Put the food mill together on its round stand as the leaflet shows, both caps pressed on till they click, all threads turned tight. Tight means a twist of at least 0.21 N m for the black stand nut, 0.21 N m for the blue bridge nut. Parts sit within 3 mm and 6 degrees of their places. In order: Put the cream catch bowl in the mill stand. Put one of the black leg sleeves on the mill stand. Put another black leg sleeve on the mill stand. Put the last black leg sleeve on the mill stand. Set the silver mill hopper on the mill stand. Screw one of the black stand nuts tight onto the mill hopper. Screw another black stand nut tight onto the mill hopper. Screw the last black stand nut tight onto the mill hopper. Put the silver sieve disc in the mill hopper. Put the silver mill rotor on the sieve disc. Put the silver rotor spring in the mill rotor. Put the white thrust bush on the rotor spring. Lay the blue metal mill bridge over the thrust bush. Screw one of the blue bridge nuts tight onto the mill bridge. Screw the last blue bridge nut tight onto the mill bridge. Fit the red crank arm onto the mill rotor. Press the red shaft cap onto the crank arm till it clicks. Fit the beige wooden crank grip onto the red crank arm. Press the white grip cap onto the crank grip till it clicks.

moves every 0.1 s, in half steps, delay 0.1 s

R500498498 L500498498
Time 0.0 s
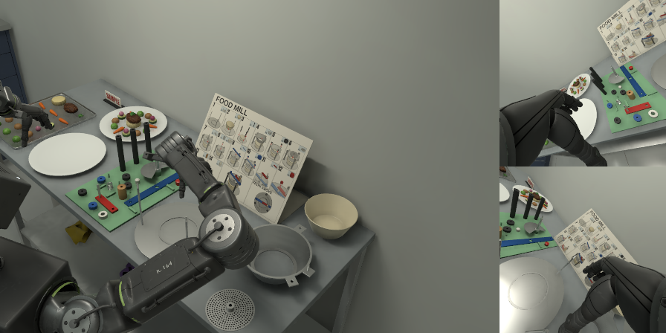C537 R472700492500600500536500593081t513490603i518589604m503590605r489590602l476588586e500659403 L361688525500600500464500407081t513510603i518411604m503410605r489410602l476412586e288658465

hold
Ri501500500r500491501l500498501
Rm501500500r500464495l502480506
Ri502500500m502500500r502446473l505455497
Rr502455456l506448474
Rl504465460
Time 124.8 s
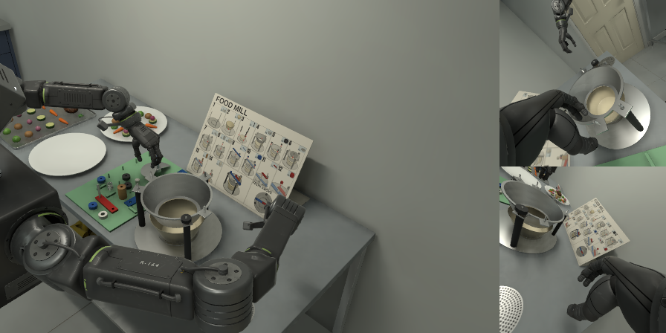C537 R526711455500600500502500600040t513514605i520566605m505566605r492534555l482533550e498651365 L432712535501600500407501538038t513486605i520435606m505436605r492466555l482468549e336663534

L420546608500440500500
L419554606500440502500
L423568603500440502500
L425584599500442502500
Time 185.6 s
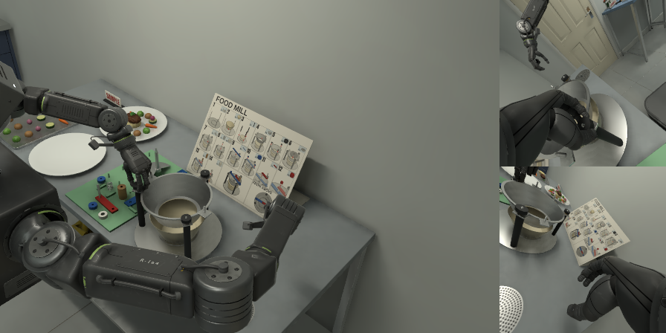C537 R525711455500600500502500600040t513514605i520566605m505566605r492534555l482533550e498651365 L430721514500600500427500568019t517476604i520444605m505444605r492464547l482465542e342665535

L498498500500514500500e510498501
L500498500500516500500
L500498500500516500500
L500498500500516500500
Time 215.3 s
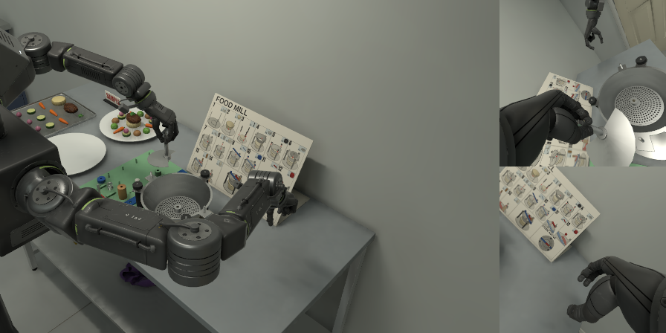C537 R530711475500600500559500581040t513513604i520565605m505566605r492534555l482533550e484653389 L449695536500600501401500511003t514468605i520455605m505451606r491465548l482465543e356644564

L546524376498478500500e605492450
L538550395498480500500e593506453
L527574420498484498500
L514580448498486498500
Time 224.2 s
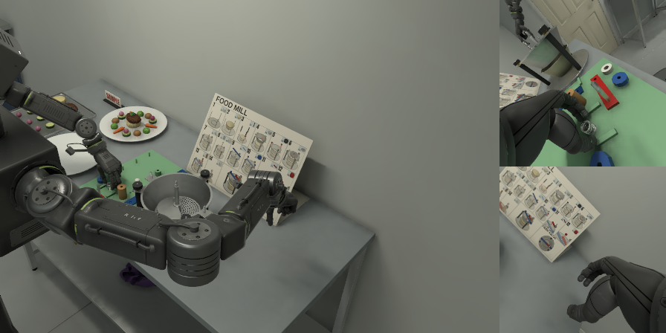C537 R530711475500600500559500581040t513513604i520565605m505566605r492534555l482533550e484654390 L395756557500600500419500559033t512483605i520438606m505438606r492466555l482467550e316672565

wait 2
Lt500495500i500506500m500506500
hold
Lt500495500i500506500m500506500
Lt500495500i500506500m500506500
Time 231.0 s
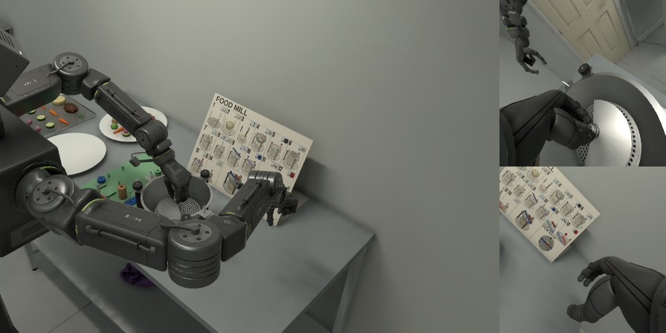C537 R530711475500600500559500581040t513513604i520565605m505566605r492534555l482533550e484654389 L459727508500600504419497559012t513475605i520452606m505450606r492465547l482465542e381654553

hold
hold
Lt501493498i499504498m500504498
Lt500498499i500501499m500502499
Lt500501500i500499500m500499500
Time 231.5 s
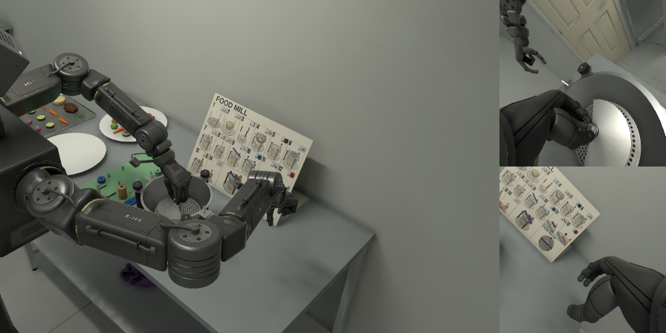C537 R530711475500600500559500581040t513513604i520565605m505566605r492534555l482533550e484654389 L459727508500600504419497559012t513476605i520452606m505450606r492465547l482465542e381654553

Lt500501500i500498500m500498500
Lt500501500i500498500m500498500
Lt500502500i500497500m500497500
Lt500505500i500493500m500493500r500500501l500501501
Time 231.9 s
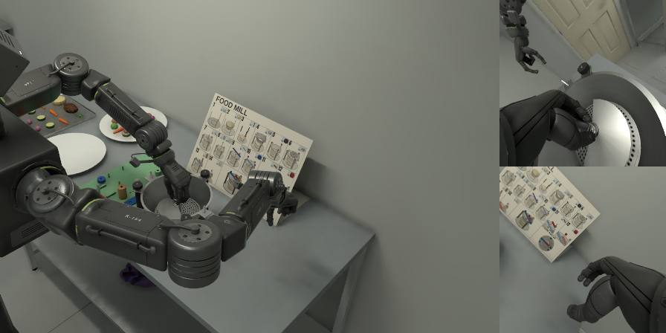C537 R530711475500600500559500581040t513513604i520565605m505566605r492534555l482533550e484654389 L459728508500600504419497559016t512477605i520450605m505448606r492465547l482465542e381654553

Lt500510500i500487500m500489500r500502503l501502502
Lt500510500i500486500m500488499r500501505l500501503
Lt500506500l500501503
Li500496500r500500502l500501505
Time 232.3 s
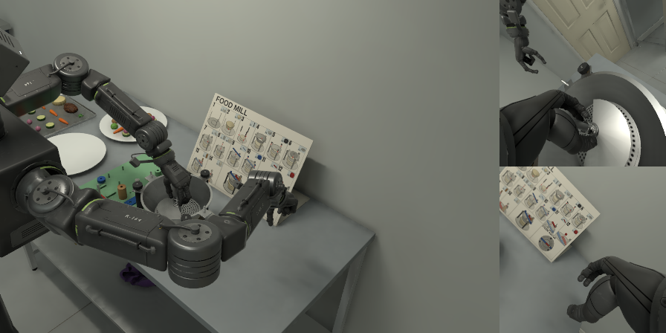C537 R530711475500600500559500581040t513513604i520565605m505566605r492534555l482533550e484654389 L459728508500600504419497559035t512485605i520438606m505438606r492466550l482466544e381654553

Lm500499500r500500502
L498496500
L498486500
L496472498r500500502l500500501
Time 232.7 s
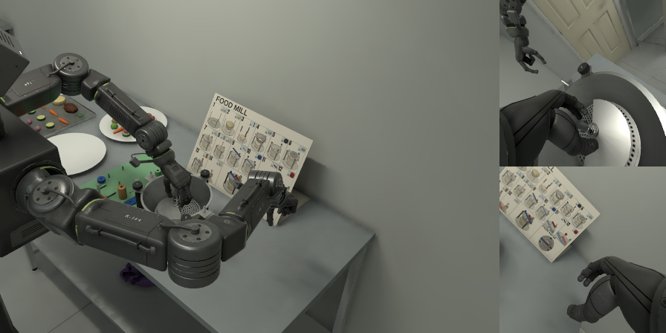C537 R530711475500600500559500581040t513513604i520565605m505566605r492534555l482533550e484654389 L459727508500600504419497559041t512488605i520434606m505434605r492466553l482468549e381654553

L494446499500504500500
L488418501498508500500
L476390505498514500500e468456516
L461374508498518500500
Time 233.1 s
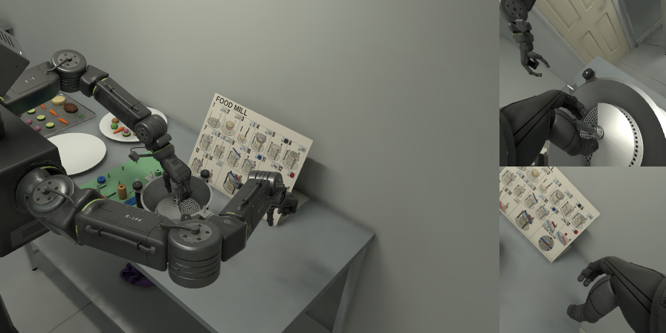C537 R530711475500600500559500581040t513513604i520565605m505566605r492534555l482533550e484654389 L459718508500600504421498561041t512488605i520434606m505434605r492466555l482468550e378650555

L439380513498522500500
L417402517498522500500
L394440522498522500500
L374476526498524500500e396500542
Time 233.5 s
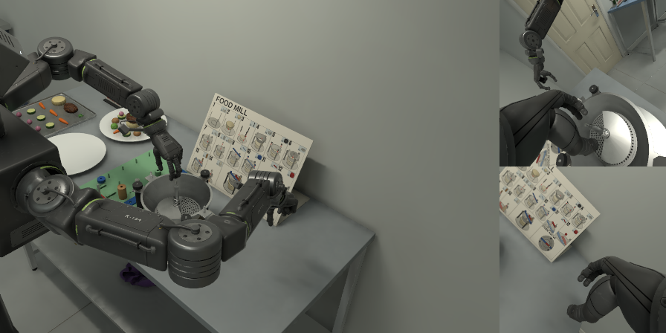C537 R530711475500600500559500581040t513513604i520565605m505566605r492534555l482533550e484654389 L450701510500600503428498569041t512488605i520434606m505434605r492466555l482468550e366643560

L358518530498528502500
L349552531498530502500
L351584531498532502500
L356606528498532502500e390570521
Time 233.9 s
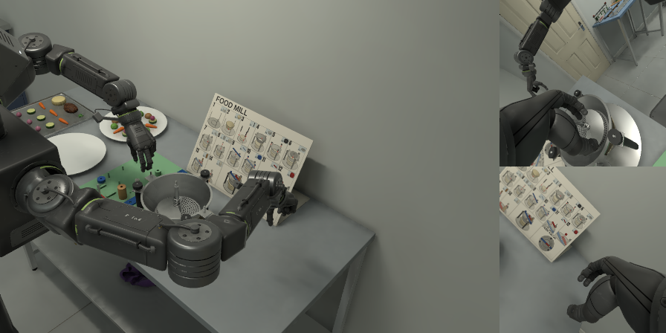C537 R530711475500600500559500581040t513513604i520565605m505566605r492534555l482533550e484654389 L428703515501600502439499579041t512488605i520434606m505434605r492466555l482468550e347649567

L370626525498532502500e403574513
L382636523498532502500e416572505
Re502494504 L399642517498530502500e441576499
L417644515498526502500e461574494
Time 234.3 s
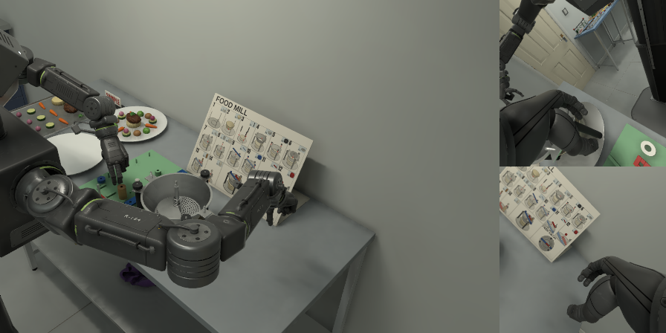C537 R530711475500600500559500581040t513513604i520565605m505566605r492534555l482533550e484654389 L410720519501600501452500588041t512488605i520434606m505434605r492466555l482468550e335657569

L439632511498522502500e483564494
L457618507498518502500
L474592503500512500500
L486568500500508500500
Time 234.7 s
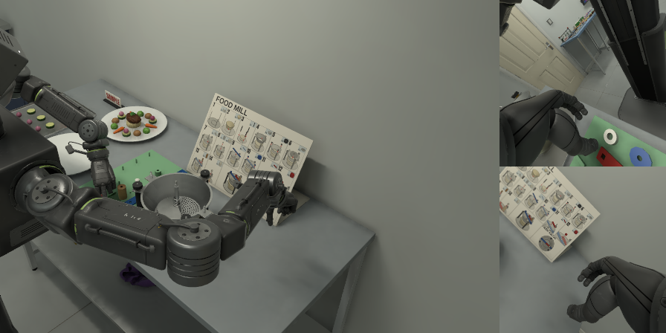C537 R530711475500600500559500581040t513513604i520565605m505566605r492534555l482533550e484654389 L399742522500600500464500593041t512488605i520434606m505434605r492466555l482468550e330668568

L492546499
L496530498
L498516500
L498510500
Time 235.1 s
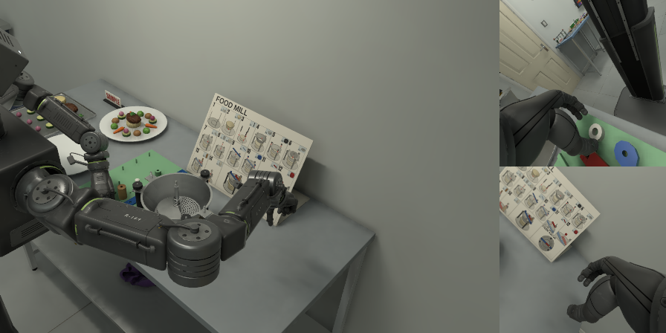C537 R530711475500600500559500581040t513513604i520565605m505566605r492534555l482533550e484654389 L398752522500600499468501595041t512488605i520434606m505434605r492466555l482468550e331674567

L498504500
hold
hold
hold
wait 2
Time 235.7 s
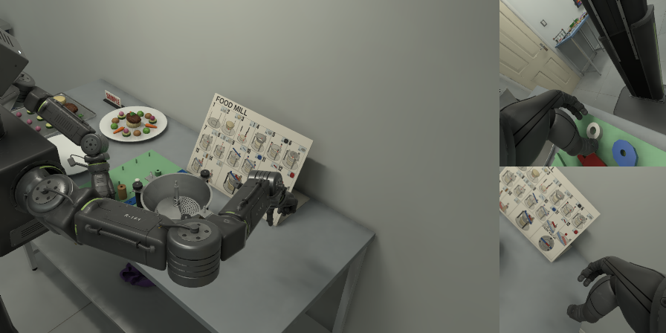C537 R530711475500600500559500581040t513513604i520565605m505566605r492534555l482533550e484654389 L398753522500600499467500595041t512488605i520434606m505434605r492466555l482468550e332674567

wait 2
L500506498
L498514498
L498524498502502500500
L498530500
L498528500
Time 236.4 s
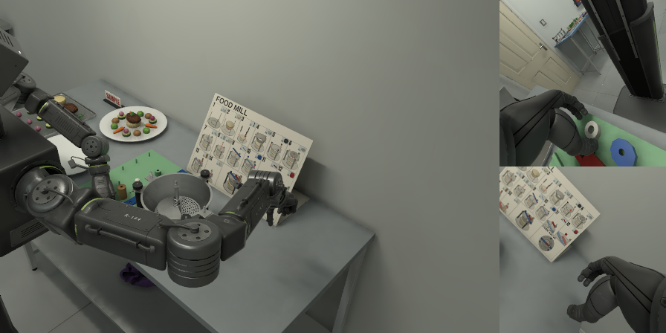C537 R530711475500600500559500581040t513513604i520565605m505566605r492534555l482533550e484654389 L398756522500600500468500595041t512488605i520434606m505434605r492466555l482468550e333676567

L498522500
hold
hold
hold
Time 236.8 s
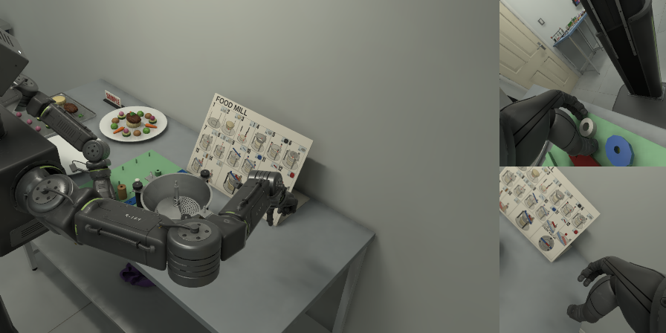C537 R530711475500600500559500581040t513513604i520565605m505566605r492534555l482533550e484654389 L398759522500600500468500595041t512488605i520434606m505434605r492466555l482468550e333677566

hold
Lt500497500i500503500m500503500
Lt500495500i500506500m500505500
Lt500495500m500505500
Lt500495500i500506500m500505500
Lt500495500i500506500m500505500
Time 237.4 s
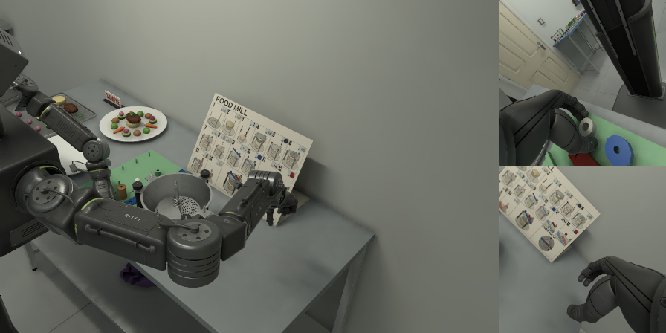C537 R530711475500600500559500581040t513513604i520565605m505566605r492534555l482533550e484654389 L398759522500600500468500595033t512484605i520439606m505438605r492466555l482468550e333677566

Li500506500m500505500
Lt500495500i500506500m500505500
Lt500495500m500505500
Lt500499500i500501500m500503500
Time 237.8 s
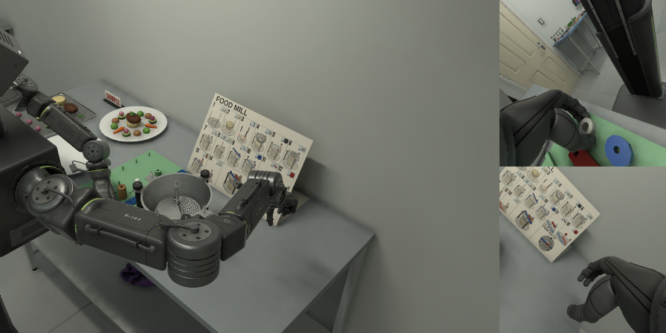C537 R530711475500600500559500581040t513513604i520565605m505566605r492534555l482533550e484654389 L398759522500600500468500595023t512480605i520445606m505444606r492466555l482468550e333677566

Lt501494499i500504499m500502499
Lt501489497i499506498m500503498r500500498l501499498
Lt502485496i499507498m500505498
L498498498m499505498r500500498
L498488498i499508498m499507498r500500498l500500498
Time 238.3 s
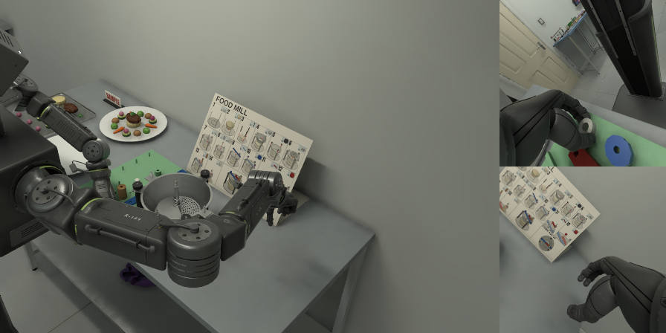C537 R530711475500600500559500581040t513513604i520565605m505566605r492534555l482533550e484654389 L398759522500600500468500595021t512479605i520446606m506445605r492466553l482467548e333677566

L498472498500498498500t501487497r499500498l500500498
L500442498500496498500r499500498e489464507
L506412497500492500500
L520378496500488500500r500500498l500500498
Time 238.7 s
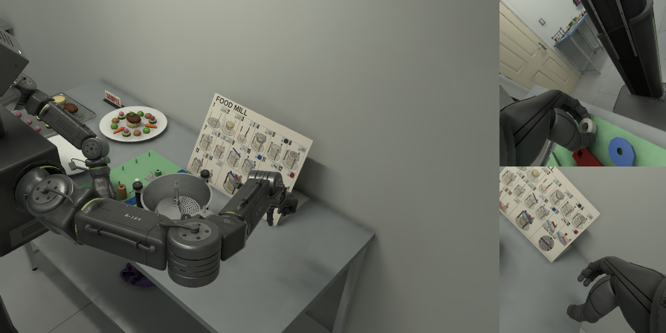C537 R530711475500600500559500581040t513513604i520565605m505566605r492534555l482533550e484654389 L398753522501600500467500594020t513479605i521447606m505445606r491466551l482467546e332673567

L537354492498484500500
L561342485498482498500e525428507
L582342481498480498500r500499498l500499498e551426506
L604352474498480498500e577426501
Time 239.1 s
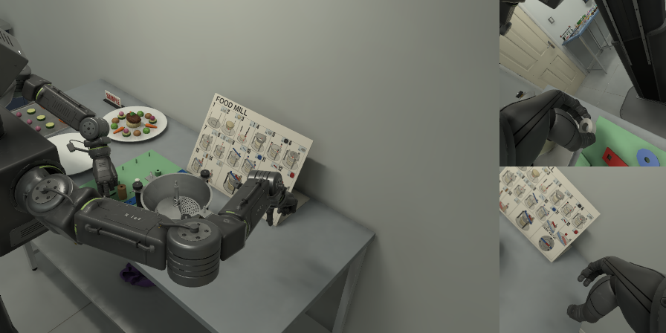C537 R530711475500600500559500581040t513513604i520565605m505566605r492534555l482533550e484654389 L405731520501600500459500591020t512479605i521447606m505446606r492466549l482467545e334662568

L622366472498478500500
L639384468498478498500
L649402465498478498500r500499499l500499499
L655422464498478498500e633462463
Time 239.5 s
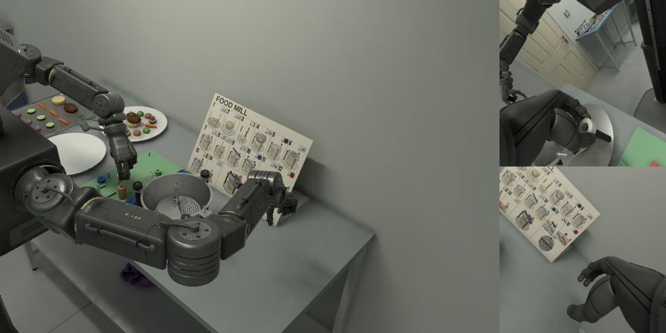C537 R530711475500600500559500581040t513513604i520565605m505566605r492534555l482533550e484653390 L422712517501600500450500586020t512479605i521447606m505446606r492465548l482466543e346654568

L653442465498480498500e632470453
L639466468500484496500e623484448
L620488472500488496500e605500450
L586510480500490496500
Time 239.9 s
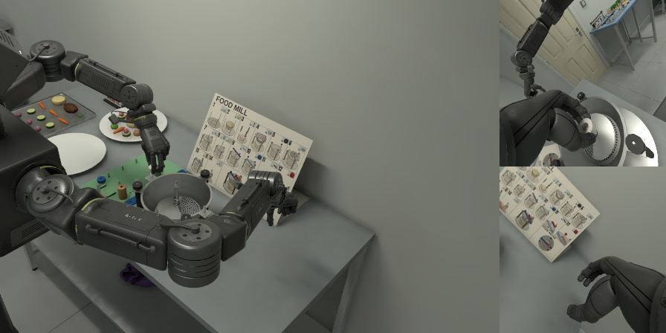C537 R530711475500600500559500581040t513513604i520565605m505566605r492534555l482533550e484654389 L449701511501600499440501580020t512479605i521447606m505446606r492464547l481465542e371648559

L553526488
L526530495
L508526499
L502516500
